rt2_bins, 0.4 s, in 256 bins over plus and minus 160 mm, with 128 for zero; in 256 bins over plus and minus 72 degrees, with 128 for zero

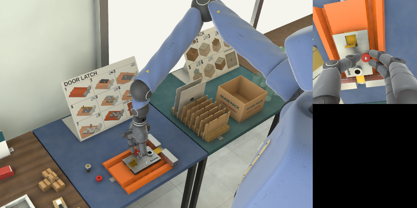R 669 -107 54, 0 -1 -100, 86 -52 0, 22, tips 0 -23 177, 15 21 178, -15 21 178. Base. Camera 73 862 1283, 37 -68 -64, -85 -52 7

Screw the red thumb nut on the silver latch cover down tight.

0 128 128 128 128 128 128 255 128 140 124 128 119 125 128 118 124 128 128 128
